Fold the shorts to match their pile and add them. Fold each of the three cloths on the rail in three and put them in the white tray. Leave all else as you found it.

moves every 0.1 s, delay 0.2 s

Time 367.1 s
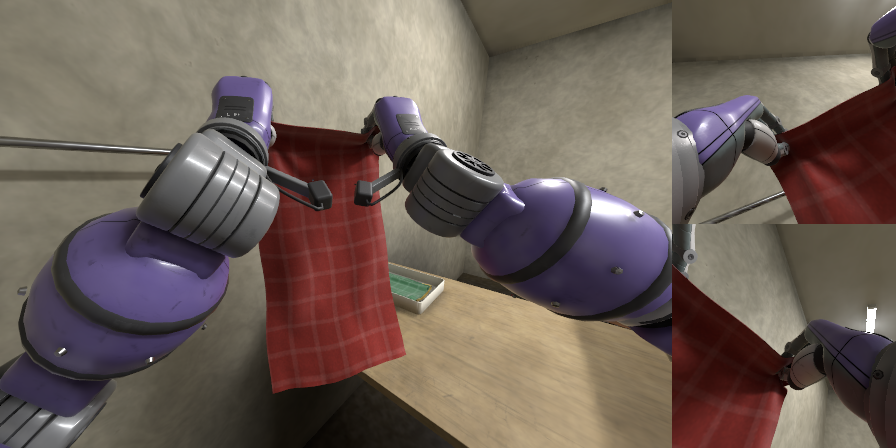C511 R517483358481510598498401510000t513547621i524549624m504555626r488547622e591538287 L474483342480510598502599490000t514451620i522445625m504446626r487451622e429556293 E500512

R492497505498504500500 L488497517498504500500
R490496506498504500500 L486496520498505500500
R490496506498505500500 L486496521498505500500
R490496506498505500500 L486496521499505500500
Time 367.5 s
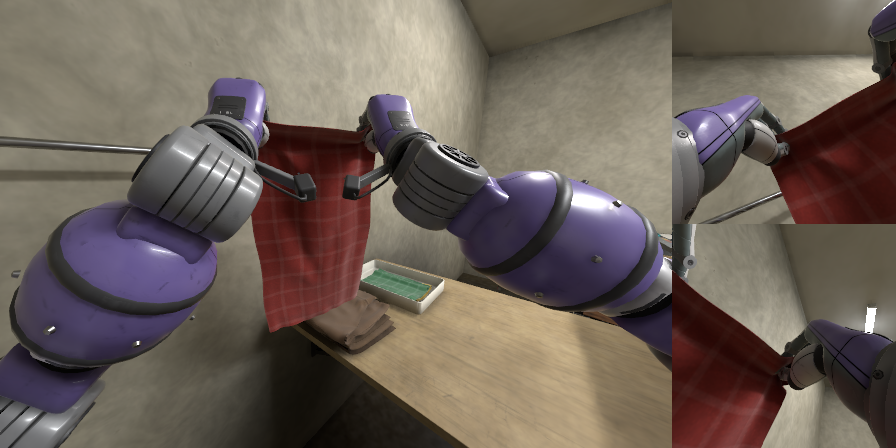C511 R515482359485512598498401512000t513547621i524549624m504555626r488547622e587536289 L470482347484513598502599488000t514451620i522445625m504446626r487451622e426556292 E500512

R489495506498505500500 L486495522499505500500r500501500e487496495
R489495506498505500500 L486496522498505500500
R488495506498505500500 L487495522498505500500
R488495506498505500500 L487495522498505499500
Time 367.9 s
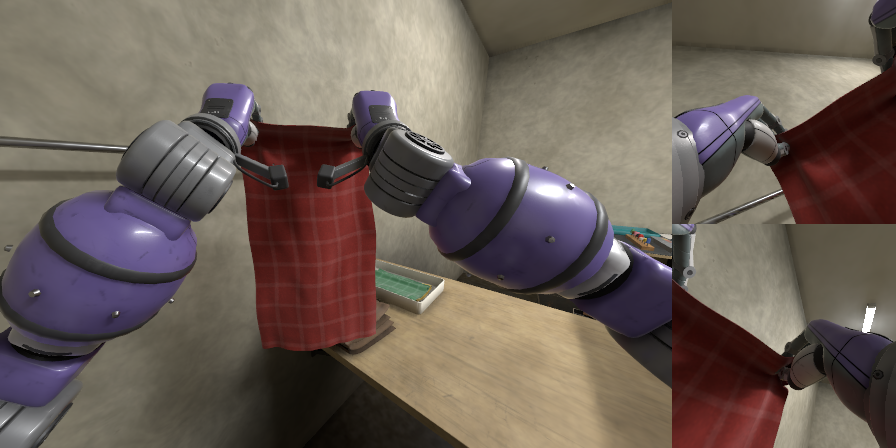C511 R510481362492515598499401515000t514547621i524549625m504555626r488547622e580533292 L465481356491515598501599485000t514451620i522445625m504446626r487451622e421555290 E500512

R488496506498505500500e481489504 L487495522498505499500
R488496506498504500500 L488495522498505500500
R487495505498504500500 L488496522498505501500
R486496506498505499500 L489496523498505500500
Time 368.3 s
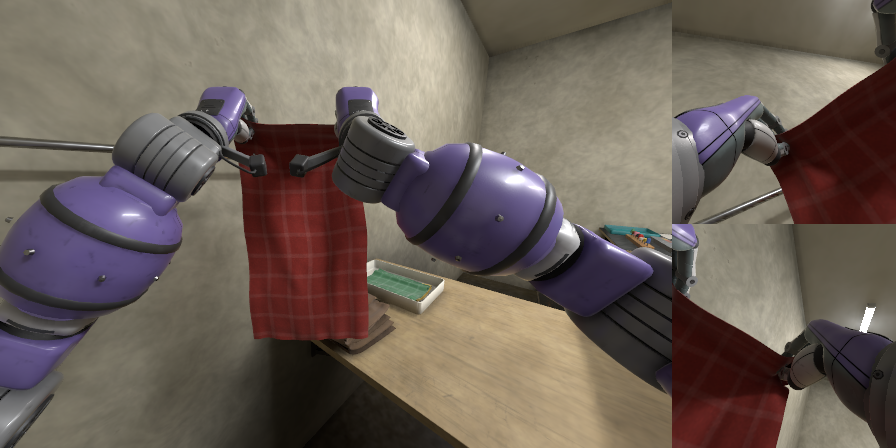C511 R505479365499518598501402519000t514548621i524549625m504555626r488547622e571529294 L460479366498519598500598481000t514451620i522445625m504446626r487452622e419552289 E500512

R486495506498505499500 L488495524498505500500
R486496506498505500500 L489495523498506500500
R487496505498505500500 L490496520498505500500
R489496504498504500500 L492497516499504500500
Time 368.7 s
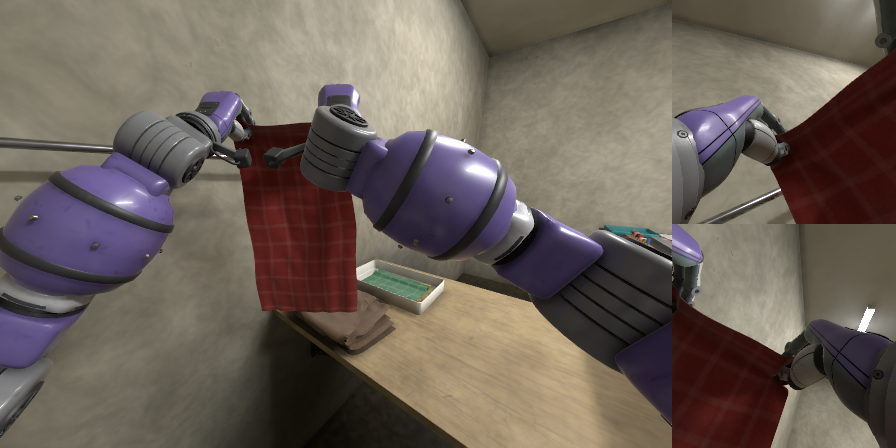C511 R500477367506521598501402521000t514548621i525549625m504555626r488547622e562526295 L455477376505522597499598478000t514451620i522445625m504446626r487452622e417548289 E500512

R493497503 L495498512499503500500
R496499502 L497498507
hold
hold
